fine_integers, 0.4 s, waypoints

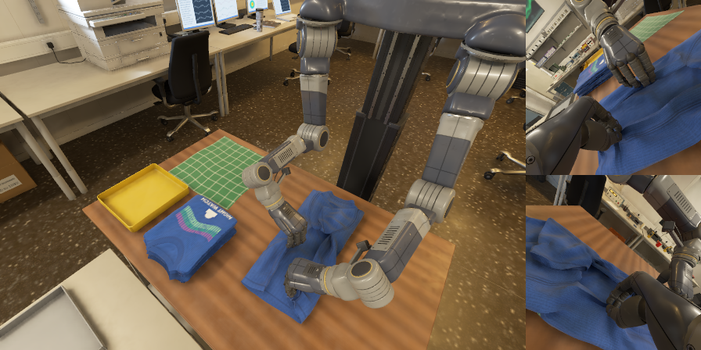R 417 -13 831, 0 11 -99, -1 99 11, 0, tips 16 43 123, 21 56 125, 4 53 125, -12 51 122, -28 52 109. L 530 78 836, 1 -12 -99, -11 99 -12, 0, tips 16 -39 125, 22 -51 126, 5 -50 126, -13 -47 122, -28 -49 109. Base. Camera 834 195 1514, -57 -46 -68, -63 77 1
41698,-1278,83105,-81,31364,1794,0,1593,4305,12264,2099,5640,12538,432,5341,12489,-1245,5054,12169,-2776,5236,10920,52990,7846,83586,-1788,31233,-1848,0,1557,-3888,12541,2245,-5116,12597,457,-4954,12578,-1286,-4726,12184,-2803,-4919,10933,0,0,0

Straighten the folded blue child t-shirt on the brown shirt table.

41647,-841,82944,-89,31385,1518,43,1635,5114,11958,2009,4938,12306,471,5096,12354,-1246,5047,12170,-2767,5231,10921,53136,6837,83460,-1786,31254,-1660,0,1612,-5799,11867,2021,-3932,12192,433,-4561,12365,-1285,-4806,12182,-2754,-4991,10933,11,6,0
